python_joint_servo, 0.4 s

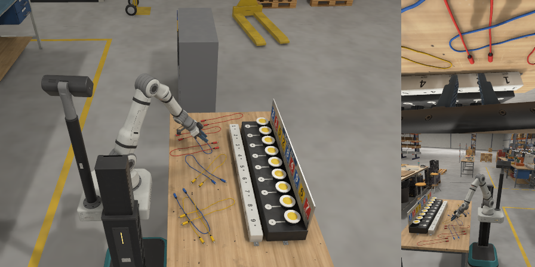R joints 44 25 124 -94 25 -52, 379 -439 97, 6 -65 -76, 100 10 -1, 32. Torso joints 550. Base. Camera -1344 -327 1480, 79 -4 -62, -4 -100 1
arm.servo_j([0.768, 0.437, 2.170, -1.648, 0.441, -0.911])
arm.gripper.move(0.032)
torso.move(0.550)
base.move(0.000, 0.000, 0.000)

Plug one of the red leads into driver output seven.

arm.servo_j([0.866, 0.542, 2.136, -2.186, 0.344, -0.593])
